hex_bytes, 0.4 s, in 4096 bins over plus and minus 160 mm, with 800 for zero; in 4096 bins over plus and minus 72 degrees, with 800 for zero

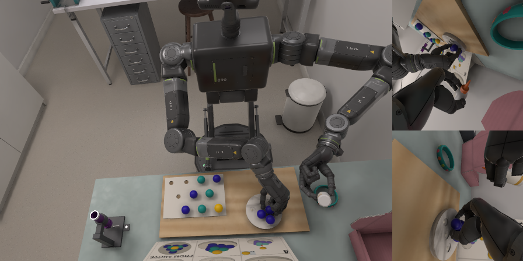R 138 889 270, -27 84 -47, 86 0 -50, 19, tips 15 23 125, 15 68 126, 7 46 63, -10 43 56, -22 42 51. L 270 767 271, 1 -10 -99, 91 -42 5, 27, tips 15 -24 124, 23 -66 126, 7 -66 125, -10 -42 59, -21 -41 54. Base. Camera 930, -10 82 56, 99 13 0

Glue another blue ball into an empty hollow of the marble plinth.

800800800800800800C418067EB8018008308018007FE85E8037E48428047EC834800800800800800800DF7800800800800800800800800800800800800800800800800800800
